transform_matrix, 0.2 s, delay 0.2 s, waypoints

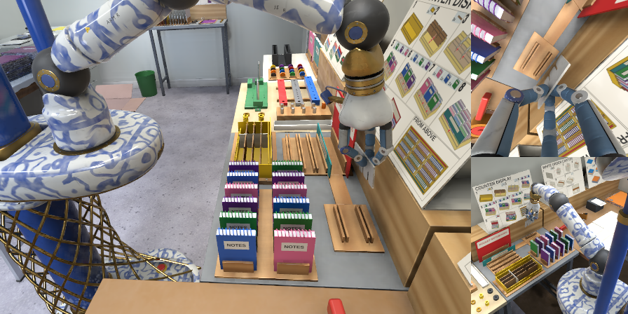R 707 -137 174, 22 2 -97, 97 9 22, 0, tips 0 -10 146, 5 3 146, -5 3 146. Base. Camera 498 -624 507, -9 83 -55, 100 6 -6
matrix: -0.096 0.970 0.222 0.707 0.995 0.093 0.021 -0.137 0.000 0.223 -0.975 0.174; gripper: 0.000; thumb: 0.000 -0.010 0.146; index: 0.005 0.003 0.146; middle: -0.005 0.003 0.146
base: 0.000 0.000 0.000

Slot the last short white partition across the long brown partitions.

matrix: -0.553 0.819 0.151 0.631 0.833 0.543 0.105 -0.050 0.004 0.184 -0.983 0.178; gripper: 0.028; thumb: 0.000 0.014 0.130; index: -0.022 -0.012 0.120; middle: 0.023 -0.014 0.120
